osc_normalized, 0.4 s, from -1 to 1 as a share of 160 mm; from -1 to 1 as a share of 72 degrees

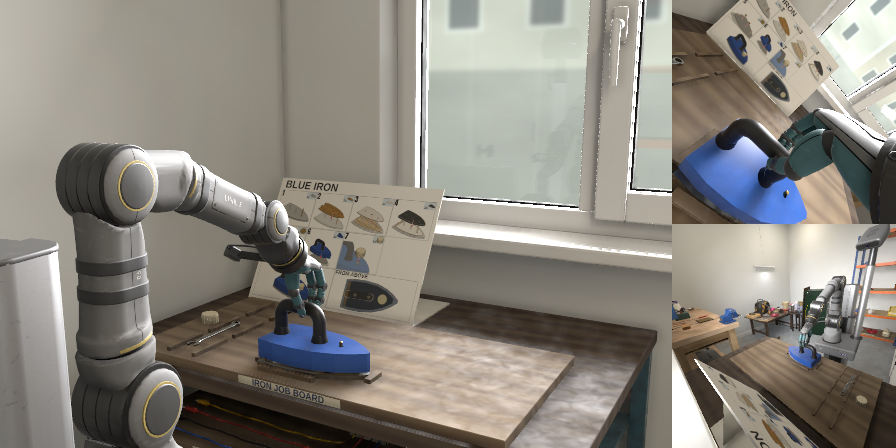R 482 -23 120, 15 -1 -99, 98 -14 15, 16, tips 13 24 104, 16 53 105, 5 53 105. Base. Camera -578 -574 498, 89 42 -19, 42 -91 -1

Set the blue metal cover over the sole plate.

[-0.005, -0.002, -0.029, 0.000, 0.000, 0.000, 0.96, 0.000, 0.000, 0.000, 0.000, 0.000, 0.000, 0.000, 0.000, 0.000, 0.000, 0.000, 0.000]
